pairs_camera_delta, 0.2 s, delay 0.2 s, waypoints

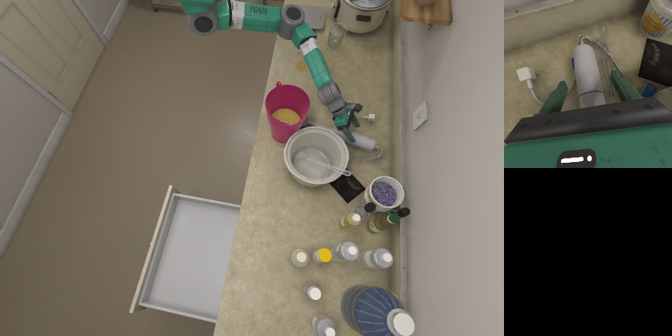R 445 -155 1149, 63 62 47, -41 78 -47, 80. Base. Camera 2014, -4 -36 -93

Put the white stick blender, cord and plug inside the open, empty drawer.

position x=+5 y=+21 z=+34 rotation rx=-0.1 ry=+0.0 rz=-0.3 grip=-40 | base forward=+0 left=+0 turn_left=+0.0
